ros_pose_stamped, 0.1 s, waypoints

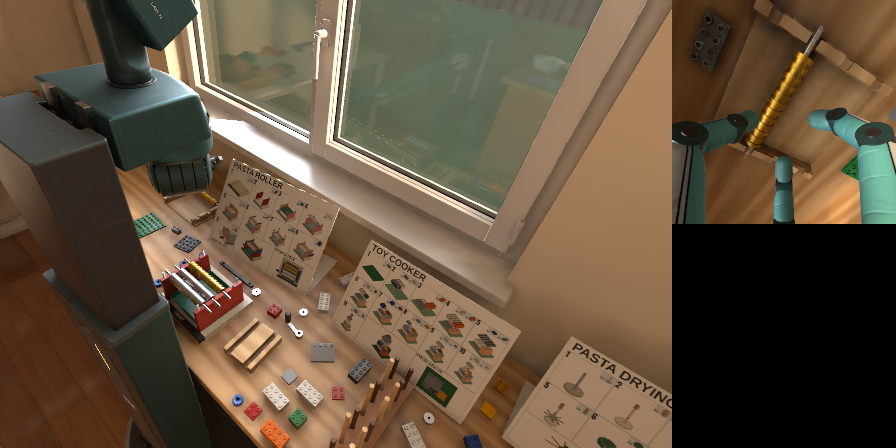R 421 464 93, 0 0 -100, -100 7 0, 55, tips 0 -36 152, 31 18 153, -31 18 152. Base. Camera -259 -566 918, 66 39 -64, 58 -81 10
pose: {position: {x: 0.4210, y: 0.4636, z: 0.0934}, orientation: {x: 0.684, y: -0.730, z: 0.000, w: 0.002}}
gripper: {position: 0.0553}
thumb: {thumb_x: 0.0000, thumb_y: -0.0360, thumb_z: 0.1523}
index: {index_x: 0.0312, index_y: 0.0180, index_z: 0.1528}
middle: {middle_x: -0.0311, middle_y: 0.0180, middle_z: 0.1524}
base: {forward: 0.0000, left: 0.0000, turn_left: 0.000}

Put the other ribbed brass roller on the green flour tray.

pose: {position: {x: 0.4226, y: 0.4621, z: 0.0755}, orientation: {x: 0.682, y: -0.732, z: -0.003, w: -0.001}}
index: {index_x: 0.0312, index_y: 0.0182, index_z: 0.1527}
middle: {middle_x: -0.0311, middle_y: 0.0182, middle_z: 0.1523}
base: {forward: 0.0000, left: 0.0000, turn_left: -0.001}
